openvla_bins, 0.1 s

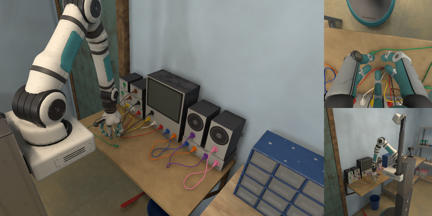R -270 139 1150, -6 84 54, 1 -55 84, 36, tips 0 -26 147, 24 -8 146, 15 21 146, -15 21 147, -25 -8 147. Base. Camera 853, 7 -83 -55

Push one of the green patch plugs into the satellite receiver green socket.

128 126 128 130 129 128 58 128 128 128 128 128 128 128 128 128 128 128 128 128 128 128 128 128 128
